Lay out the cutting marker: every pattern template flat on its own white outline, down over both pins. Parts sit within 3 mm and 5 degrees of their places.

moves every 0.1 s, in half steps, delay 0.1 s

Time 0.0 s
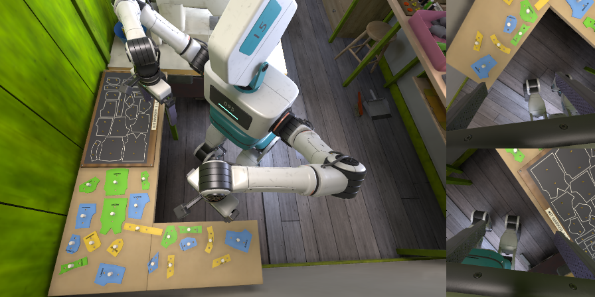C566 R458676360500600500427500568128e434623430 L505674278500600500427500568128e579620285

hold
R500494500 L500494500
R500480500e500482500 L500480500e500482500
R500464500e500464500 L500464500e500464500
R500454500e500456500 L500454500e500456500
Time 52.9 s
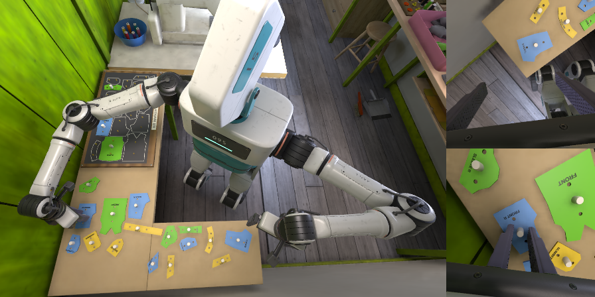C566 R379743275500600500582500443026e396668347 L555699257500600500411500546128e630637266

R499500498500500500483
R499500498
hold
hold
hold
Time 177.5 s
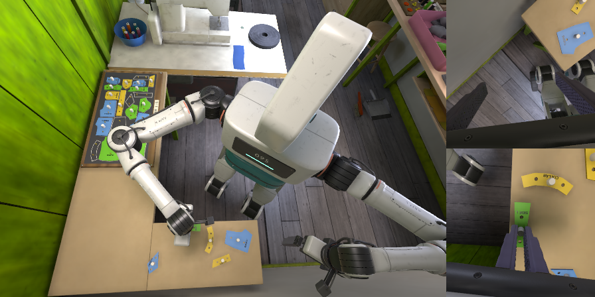C566 R483733266500600500495500400012e436661325 L584699241500600500414500551128e659638246

R449474573
R437488591
R433496602e467494623
R433500607e477496633
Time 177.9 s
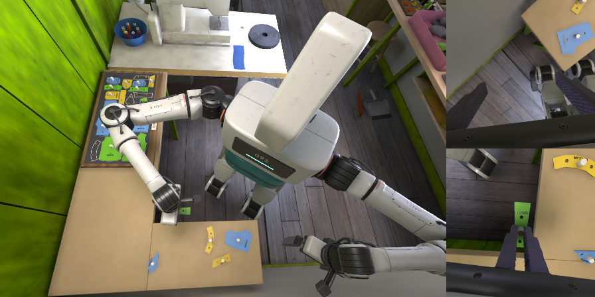C566 R472729282500600499495499400012e430660340 L584699241500600500414500551128e659638246

R434500609e491498637
R435500610
R437500612
R438502613
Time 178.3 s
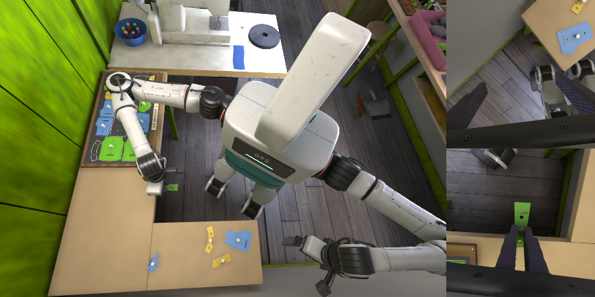C566 R457729306500600499495499400012e427659371 L584699241500600500414500551128e659638246

R441500614
R444500614
R445500615
R448500616e592508611
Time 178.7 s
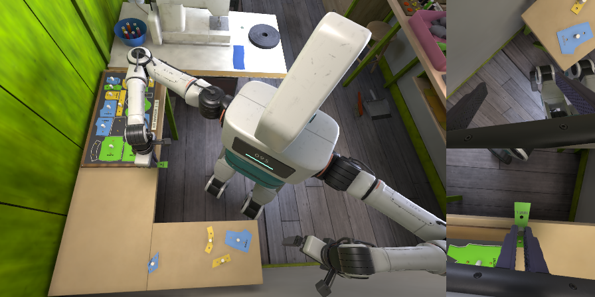C566 R444729331500600500495500400012e439660403 L584699241500600500414500551128e659638246

R449500617e593512594
R452500618
R453500619
R456500619
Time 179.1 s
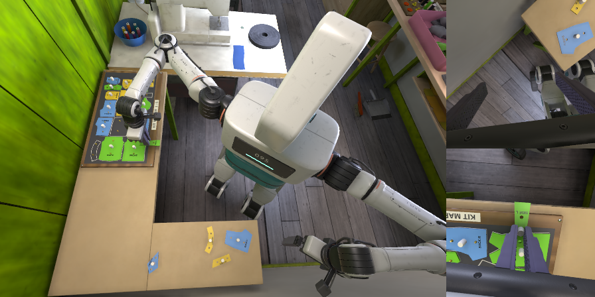C566 R434729357500600499495500400012e459662425 L584699241500600500414500551128e659638246

R460500621e584504542
R461500623e572504531
R463502621e559500521
R466500622e554498518
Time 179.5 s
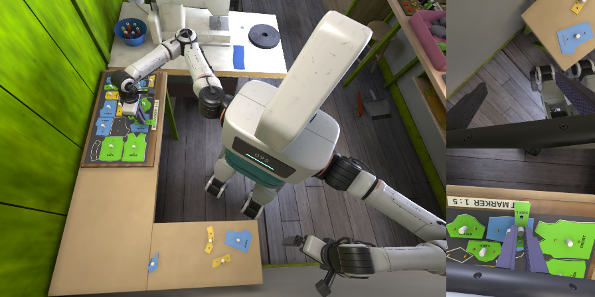C566 R425729384500600499495499400012e478662434 L584699241500600500414500551128e659638246

R467498623e544496513
R470500618e529498507
R474504607e522502505
R480508592e513502503
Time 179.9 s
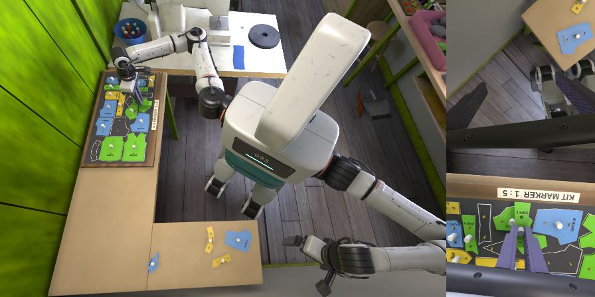C566 R418729410500600499495499400012e487662437 L584699241500600500414500551128e659638246

R484512575e503502500
R489516556
R492518538
R495516522
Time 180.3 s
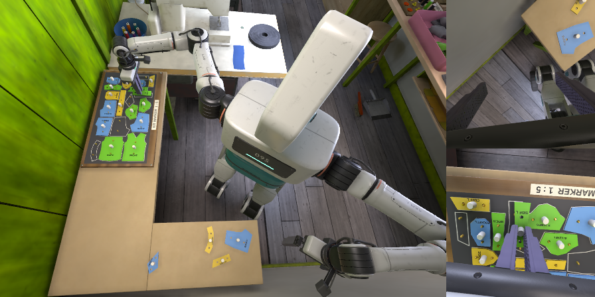C566 R415732425500600500495500400012e489663437 L584699241500600500414500551128e659637246

R496514511
R498510504
hold
hold
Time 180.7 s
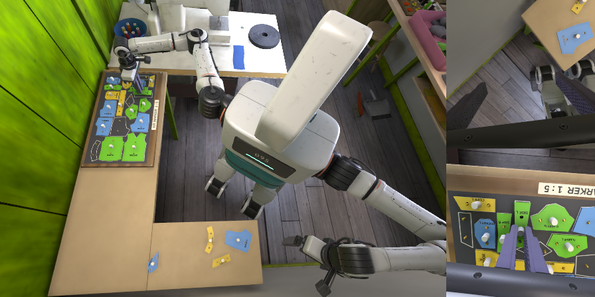C566 R414735428500600500495500400012e489663437 L584699241500600500414500551128e659637246

hold
R499506498
R499514498
R500516500
R500516500
R500514500
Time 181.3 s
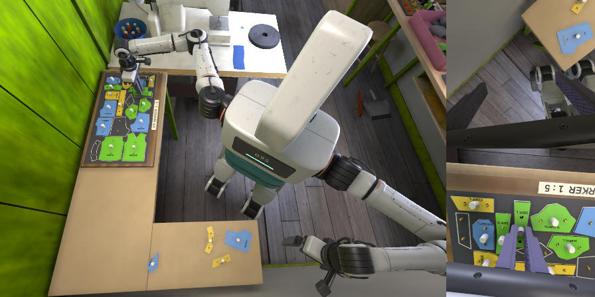C566 R414737427500600500495500400012e488664437 L584699241500600500414500551128e659637246

R500512500
hold
hold
hold
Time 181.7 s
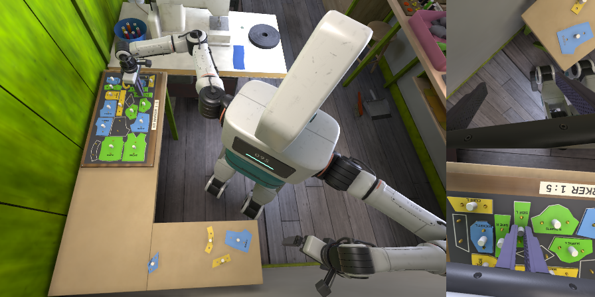C566 R414739427500600500495500400012e488665437 L584699241500600500414500551128e659637246

R500500500500500500514
hold
hold
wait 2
R500496500
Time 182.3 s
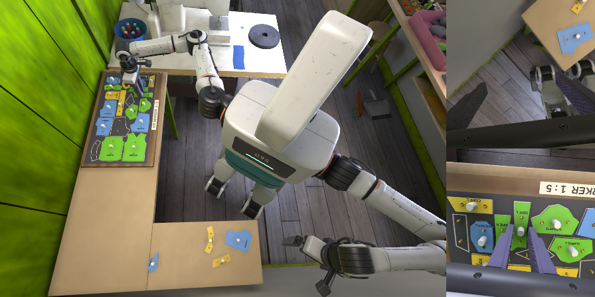C566 R414739427500600500495500400026e488665437 L584699241500600500414500551128e659637246

R501486494
R502472483e500498500
R504466463
R505472437
